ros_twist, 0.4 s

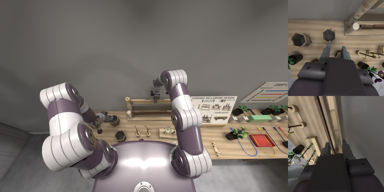R 536 -101 1097, 4 0 -100, 100 -1 4, 40. L 366 286 1083, 47 -10 -88, -18 -98 1, 37. Base. Head 0 52. Camera 19 2 1809, 62 0 -79, 0 -100 0

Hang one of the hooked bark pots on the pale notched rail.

right_twist: {linear: {x: -0.098, y: -0.091, z: 0.038}, angular: {x: -0.07, y: -0.07, z: -0.59}}
right_gripper: {position: 0.040}
left_twist: {linear: {x: 0.062, y: 0.089, z: -0.181}, angular: {x: 0.01, y: 0.08, z: 0.26}}
left_gripper: {position: 0.037}
cmd_vel: {linear: {x: 0.000, y: 0.000}, angular: {z: 0.000}}
head: {pan: 0.00, tilt: 0.00}
